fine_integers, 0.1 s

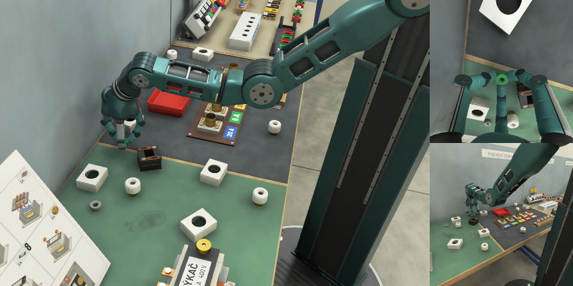R 410 -465 38, 0 -1 -100, -32 95 -1, 21, tips 0 -19 152, 18 10 152, -14 8 152. Base. Camera 914 274 749, -60 -50 -62, -69 72 8
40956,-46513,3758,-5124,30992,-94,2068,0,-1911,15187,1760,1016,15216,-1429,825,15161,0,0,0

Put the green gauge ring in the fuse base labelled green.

37013,-45963,6145,-3768,31189,-91,589,0,-1499,14977,960,516,14816,-909,514,14934,-6,0,-4
